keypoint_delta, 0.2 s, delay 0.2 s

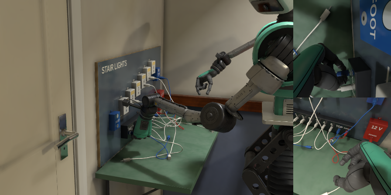R 302 390 1790, -8 86 -51, -95 10 31, 15, tips 15 26 124, 15 68 126, 6 44 74, -10 40 66, -21 39 60. L -57 509 1475, -31 46 83, 5 -87 50, 2, tips 10 -35 124, 16 -59 127, 7 -45 63, -10 -43 56, -22 -41 51. Base. Camera 1389, 0 23 97, 100 -1 0

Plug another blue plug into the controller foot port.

R501500500503499498495500501t500500500i500500500m500500500r500500500l500500500 L528511494500477511491497501t503509500i499492499m500499504r500500503l501501504 B500500500
